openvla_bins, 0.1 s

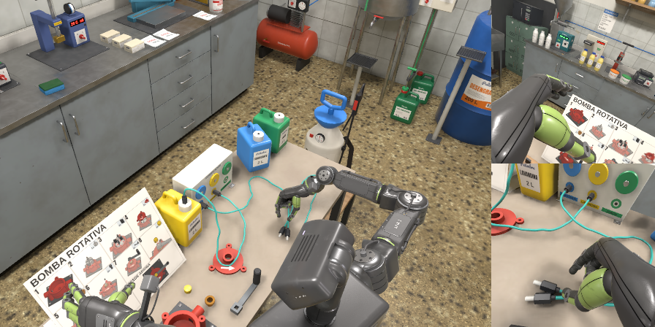R 141 193 1495, -23 93 28, -89 -32 33, 14, tips 12 26 124, 15 66 125, 7 45 64, -10 42 57, -22 41 51. L -301 261 852, -28 -17 95, 96 4 29, 96, tips 15 12 123, 21 -106 124, 4 -106 125, -13 -107 122, -28 -104 102. Base. Camera 1180, 4 -75 -66

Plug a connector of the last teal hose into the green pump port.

130 128 127 131 122 117 44 128 128 128 128 128 128 128 128 129 128 127 128 128 128 128 128 128 128 128 128 128 255 128 128 128 128 128 128 128 128 128 128 128 128 128 128 128 128 128 128
